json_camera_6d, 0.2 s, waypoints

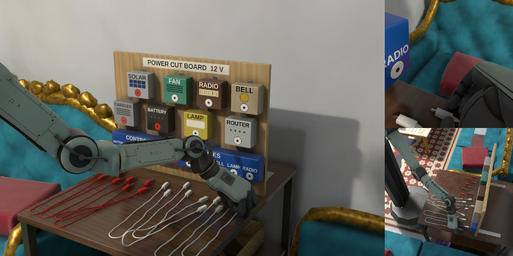R 147 249 1449, 17 78 61, 86 18 -47, 7, tips 22 38 128, 24 75 130, 8 53 90, -13 48 80. Base. Camera 694, -1 -95 -31
{"arm": {"position": [0.147, 0.249, 1.449], "rotation": [0.478, -0.603, 0.639, 0.862, 0.183, -0.472], "gripper": 0.007, "thumb": [0.022, 0.038, 0.128], "index": [0.024, 0.075, 0.130], "middle": [0.008, 0.053, 0.090], "ring": [-0.013, 0.048, 0.080]}, "base": [0.000, 0.000, 0.000]}

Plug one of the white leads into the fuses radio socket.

{"arm": {"position": [0.147, 0.253, 1.450], "rotation": [0.478, -0.603, 0.639, 0.862, 0.184, -0.472], "gripper": 0.007, "thumb": [0.023, 0.037, 0.129], "index": [0.024, 0.075, 0.130], "middle": [0.008, 0.052, 0.090], "ring": [-0.013, 0.049, 0.080]}, "base": [0.000, 0.000, 0.000]}
